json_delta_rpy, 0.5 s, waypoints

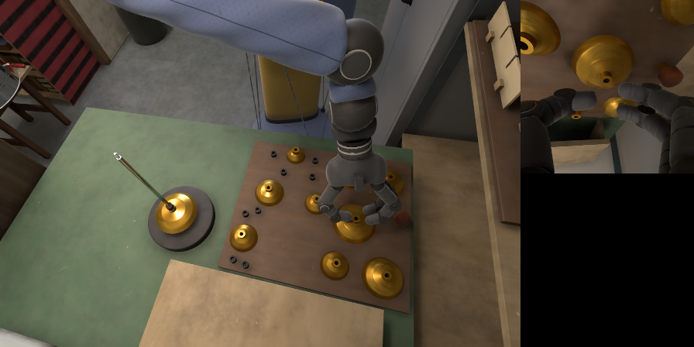R 841 58 1005, 44 12 -89, 5 99 16, 25, tips 0 -25 158, 15 23 160, -15 23 160. Base. Camera 1039 -103 1624, -47 -7 -88, 5 99 -10

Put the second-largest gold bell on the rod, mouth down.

{"arm": {"position": {"x": 0.5, "y": 0.1, "z": -24.6}, "rotation": {"roll": 0.2, "pitch": -0.3, "yaw": 0.1}, "grip": 0.17, "thumb": {"thumb_x": 0.0, "thumb_y": -0.7, "thumb_z": 0.0}, "index": {"index_x": 0.0, "index_y": -0.1, "index_z": 0.1}, "middle": {"middle_x": 0.0, "middle_y": 0.1, "middle_z": 0.1}}}
